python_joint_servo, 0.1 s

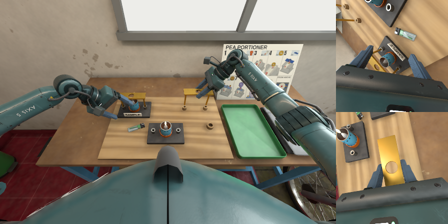R joints 58 25 -43 58 -98 86 -71, 591 -148 137, 0 58 -81, 100 0 0, 42. L joints 48 60 -57 109 -99 60 -117, 474 196 141, 27 -49 -83, -31 77 -56, 88. Torso joints 442. Base. Head 0 50. Camera 107 0 565, 64 0 -77, 0 -100 0
right.servo_j([1.013, 0.435, -0.756, 1.016, -1.706, 1.503, -1.234])
right.gripper.move(0.042)
left.servo_j([0.832, 1.041, -0.990, 1.900, -1.724, 1.041, -2.046])
left.gripper.move(0.088)
torso.move(0.442)
base.move(0.000, 0.000, 0.000)
head.move(0.000, 0.872)

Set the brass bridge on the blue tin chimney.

right.servo_j([1.022, 0.456, -0.754, 1.160, -1.695, 1.537, -1.102])
right.gripper.move(0.032)
head.move(-0.002, 0.870)
